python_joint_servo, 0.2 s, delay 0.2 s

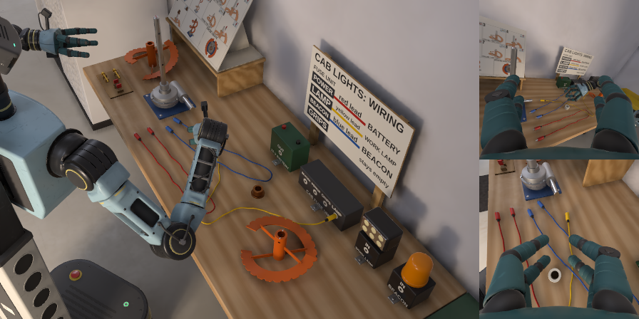R joints 1 40 9 119 67 -76 64, 496 -261 115, 54 49 -69, 68 -73 1, 28, tips 19 -22 131, 19 22 131, -19 22 131, -19 -22 131. L joints 18 50 -2 140 -97 45 -77, 436 89 361, 53 -84 -7, -79 -53 31, 112, tips 19 66 131, 19 -66 131, -19 -66 131, -19 66 131. Torso joints 616. Base. Camera -453 -914 1180, 61 34 -72, 50 -87 1
right.servo_j([0.021, 0.706, 0.151, 2.085, 1.166, -1.328, 1.118])
right.gripper.move(0.028)
right.move_thumb(0.019, -0.022, 0.131)
right.move_index(0.019, 0.022, 0.131)
right.move_middle(-0.019, 0.022, 0.131)
right.move_ring(-0.019, -0.022, 0.131)
left.servo_j([0.315, 0.866, -0.037, 2.451, -1.688, 0.788, -1.341])
left.gripper.move(0.112)
left.move_thumb(0.019, 0.066, 0.131)
left.move_index(0.019, -0.066, 0.131)
left.move_middle(-0.019, -0.066, 0.131)
left.move_ring(-0.019, 0.066, 0.131)
torso.move(0.616)
base.move(0.000, 0.000, 0.000)

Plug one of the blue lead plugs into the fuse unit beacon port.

right.servo_j([0.158, 0.546, -0.045, 1.871, 1.348, -1.224, 0.746])
right.move_thumb(0.019, -0.023, 0.131)
right.move_middle(-0.019, 0.023, 0.131)
right.move_ring(-0.019, -0.023, 0.131)
left.servo_j([0.314, 0.866, -0.036, 2.450, -1.686, 0.788, -1.343])
